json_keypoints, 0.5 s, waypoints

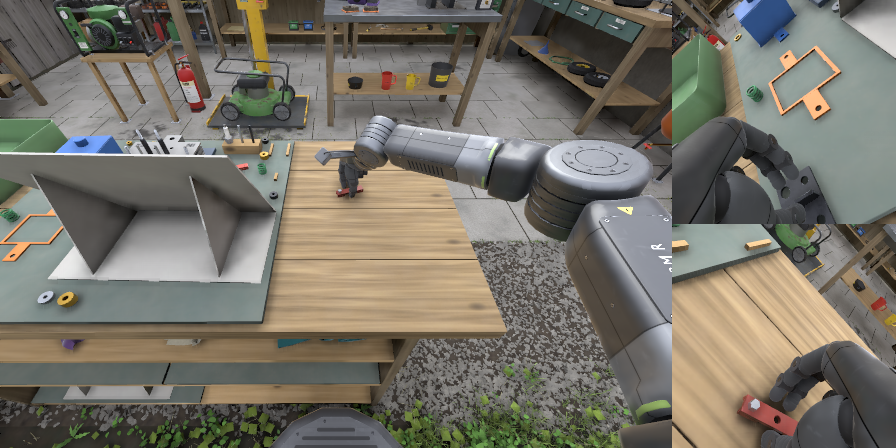R 651 -33 16, 0 0 -100, 97 26 0, 25, tips 15 27 125, 24 67 126, 7 66 125, -10 40 64, -22 39 58. L 333 739 60, 0 -1 -100, -100 -3 0, 20, tips 15 -29 124, 24 -65 126, 6 -64 125, -10 -40 66, -21 -39 59. Base. Head 0 45. Camera 100 4 492, 67 0 -75, 0 -100 0
{"right": {"points": [651.4, -32.9, 135.9, 629.4, -38.8, 15.9, 672.8, -27.2, 15.8], "thumb": [14.9, 26.9, 124.7], "index": [24.3, 67.1, 125.9], "middle": [6.6, 66.4, 125.3], "ring": [-10.1, 40.4, 64.3], "little": [-21.7, 39.5, 58.0]}, "left": {"points": [333.3, 740.0, 179.9, 313.2, 738.8, 59.9, 353.3, 739.8, 59.9], "thumb": [14.8, -29.3, 124.4], "index": [23.9, -64.6, 125.7], "middle": [6.4, -64.2, 125.4], "ring": [-9.6, -39.9, 65.9], "little": [-21.5, -39.3, 59.4]}, "base": [0.0, 0.0, 0.000], "head": [0.001, 0.787]}

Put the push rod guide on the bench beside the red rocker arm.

{"right": {"points": [651.9, -32.9, 134.9, 629.8, -39.1, 15.0, 673.3, -27.8, 14.8], "thumb": [14.9, 26.6, 124.6], "index": [23.4, 67.0, 125.9], "middle": [6.6, 66.1, 125.3], "ring": [-10.2, 40.5, 64.8], "little": [-21.3, 39.4, 58.3]}, "left": {"points": [335.2, 738.0, 153.9, 315.3, 736.9, 33.9, 355.3, 737.7, 33.9], "thumb": [14.8, -29.3, 124.3], "index": [23.6, -64.0, 126.0], "middle": [6.4, -64.7, 124.8], "ring": [-9.8, -40.6, 65.5], "little": [-21.4, -39.5, 59.4]}, "base": [0.0, 0.2, 0.000]}
